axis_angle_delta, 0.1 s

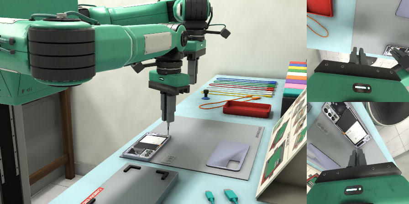R 506 26 62, 0 -1 -100, -88 47 0, 8. L 520 199 132, -1 0 -100, -1 -100 0, 8. Base. Camera 808 -786 337, -38 89 -26, 92 39 0

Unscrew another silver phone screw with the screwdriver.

right position: 0.1 0.0 -0.7; rotation: 0.01 -0.01 1.00 30.4; gripper: 0.0
left position: 0.1 0.0 0.0; gripper: 0.9
base: 0.0 0.0 0.0
